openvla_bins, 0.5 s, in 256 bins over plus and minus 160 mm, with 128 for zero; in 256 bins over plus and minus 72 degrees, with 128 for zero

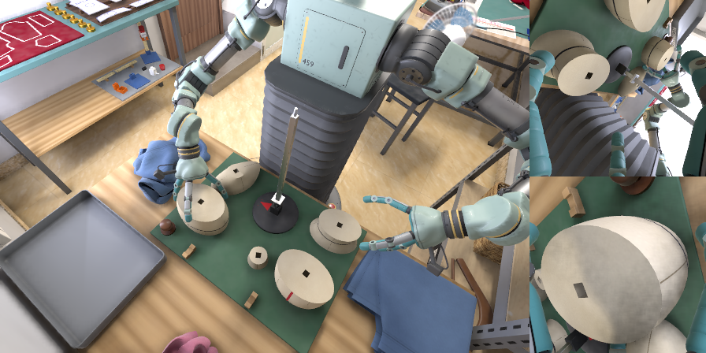R -205 83 794, 5 94 35, 1 -35 94, 142, tips 0 -90 142, 78 45 142, -78 45 142. L 267 133 646, -78 20 59, -53 28 -80, 140, tips 0 78 147, 68 -39 147, -67 -39 147. Base. Camera 767, 6 -58 -82

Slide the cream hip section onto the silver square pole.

128 128 128 128 128 128 255 128 133 131 123 125 130 133 125 131 128 128 128 128 128 128 252 128 128 128 128 128 128 128 128 128 128 128 128
